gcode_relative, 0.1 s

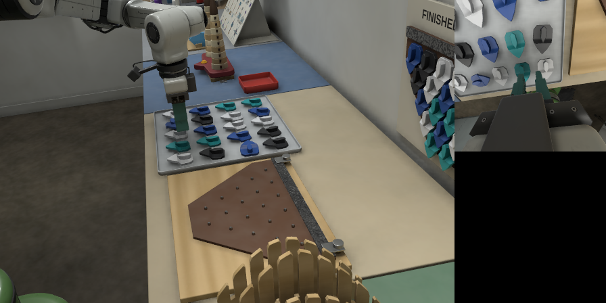R 653 36 882, 1 -1 -100, 0 -100 1, 23. Base. Camera 627 -957 1334, 11 87 -48, 98 -18 -10

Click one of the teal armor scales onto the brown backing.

G91 G1 X-1.0 Y4.4 Z0.1
